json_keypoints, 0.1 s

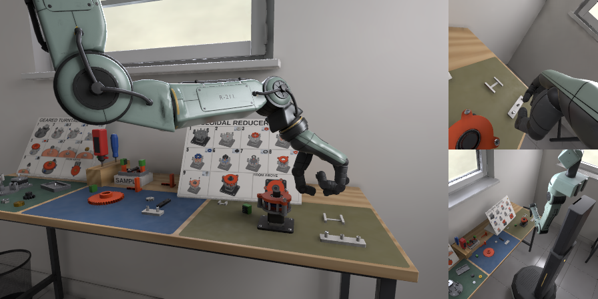R 475 -339 883, -1 1 -100, 36 -93 -1, 6, tips 22 39 128, 24 75 131, 8 52 89, -13 48 80. Base. Camera -147 -390 1096, 89 42 -17, 43 -90 -1
{"arm": {"points": [475.8, -340.0, 1002.6, 470.6, -326.7, 882.7, 479.7, -350.5, 882.4], "thumb": [22.0, 38.7, 128.4], "index": [23.8, 74.5, 130.6], "middle": [7.7, 52.3, 89.5], "ring": [-13.3, 48.4, 79.6]}, "base": [0.0, 0.0, 0.000]}

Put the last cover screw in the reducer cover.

{"arm": {"points": [456.4, -365.8, 969.5, 451.3, -353.7, 849.5, 461.7, -377.6, 849.5], "thumb": [22.7, 38.1, 128.4], "index": [23.7, 74.4, 129.9], "middle": [7.5, 52.5, 89.3], "ring": [-13.3, 48.4, 79.3]}, "base": [0.1, 0.0, 0.000]}
